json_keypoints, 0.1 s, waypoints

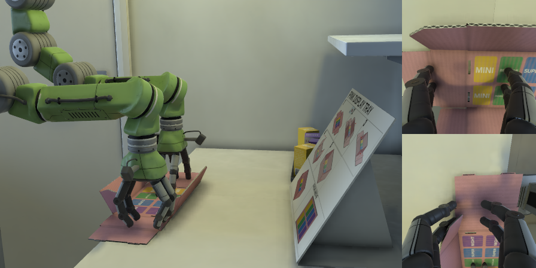R 539 -174 26, 0 0 -100, -100 3 0, 44, tips 19 -30 146, 18 30 147, -18 30 147, -18 -31 147. L 520 99 15, 1 0 -100, -2 -100 0, 126, tips 18 74 147, 18 -74 147, -18 -74 147, -18 74 146. Base. Camera 868 -1043 405, -23 95 -21, 97 23 -2
{"right": {"points": [538.8, -174.0, 146.5, 571.1, -175.1, 26.6, 507.1, -173.4, 26.4], "thumb": [18.6, -30.0, 146.2], "index": [18.4, 30.1, 146.6], "middle": [-18.4, 29.7, 146.6], "ring": [-18.4, -31.0, 146.5]}, "left": {"points": [519.1, 98.8, 134.6, 518.4, 25.9, 14.5, 522.0, 171.9, 14.6], "thumb": [18.2, 74.0, 146.7], "index": [18.4, -74.0, 146.9], "middle": [-18.4, -74.3, 146.8], "ring": [-18.4, 74.3, 146.5]}, "base": [0.0, 0.0, 0.000]}

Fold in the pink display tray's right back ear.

{"right": {"points": [504.3, -152.2, 145.8, 536.2, -152.8, 25.8, 472.1, -151.0, 25.9], "index": [18.4, 29.5, 146.9], "middle": [-18.4, 29.9, 146.6], "ring": [-18.4, -29.8, 146.4]}, "left": {"points": [515.7, 99.3, 120.6, 513.4, 31.2, 0.4, 517.9, 168.1, 0.8], "thumb": [18.4, 70.3, 147.8], "index": [18.4, -68.2, 148.0], "middle": [-18.4, -62.3, 149.9], "ring": [-18.4, 64.5, 150.7]}, "base": [0.2, 0.1, 0.000]}
